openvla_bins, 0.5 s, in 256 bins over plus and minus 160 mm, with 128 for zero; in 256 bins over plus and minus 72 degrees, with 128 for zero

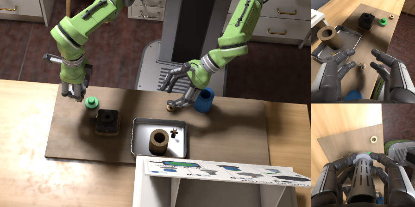R -237 -44 1287, -8 52 85, 23 -82 52, 28, tips 19 -21 145, 18 23 145, -18 21 145, -18 -22 145. L 48 -25 1333, -70 57 42, -39 -81 45, 37, tips 19 27 147, 18 -27 147, -18 -27 147, -18 27 146. Camera 2021, 7 -52 -85

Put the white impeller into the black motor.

128 128 128 128 128 128 27 128 128 128 128 128 128 128 128 128 128 128 128 127 140 150 125 129 144 67 128 125 128 128 131 128 128 131 128 128 125 128
